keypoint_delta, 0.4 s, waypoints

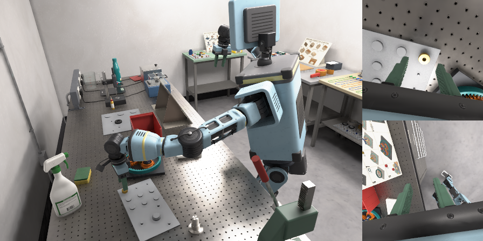R 218 468 1652, -16 98 10, 94 12 32, 41. L -298 771 910, 0 100 1, -49 0 87, 55. Base. Camera 833, -2 46 89, 100 5 0

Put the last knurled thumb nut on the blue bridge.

R500500500499501501500501500 L500512502506500490494500510 B500500499
